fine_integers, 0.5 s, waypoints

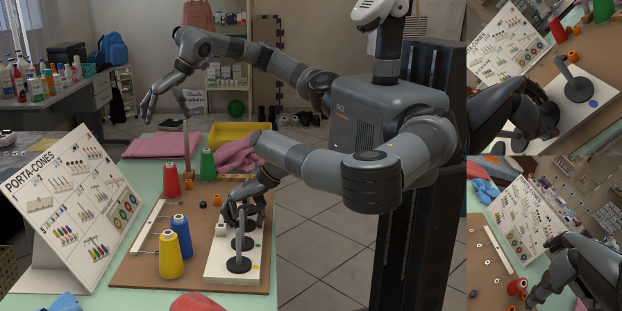R 559 -296 274, 0 0 -100, 100 0 0, 96, tips 17 -13 122, 29 106 123, 6 107 125, -18 107 121. L 423 -31 46, 2 2 -100, -88 48 -1, 53, tips 16 -10 123, 26 -79 125, 6 -79 125, -13 -41 60. Camera 749 888 623, -29 -88 -37, -95 32 -3
55923,-29630,27393,22193,22183,46,9600,1685,-1272,12193,2906,10599,12348,560,10702,12460,-1797,10682,12107,42276,-3120,4567,-15912,26716,150,5291,1613,-963,12346,2647,-7902,12477,560,-7906,12536,-1336,-4141,5981

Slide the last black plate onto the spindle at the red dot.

46324,-29707,27337,22205,22223,5,9600,1682,-1267,12194,2905,10594,12350,560,10698,12462,-1797,10677,12109,42229,-3143,7145,-15907,26711,160,5848,1604,-904,12347,2661,-8355,12478,560,-8363,12535,-1336,-4041,6381
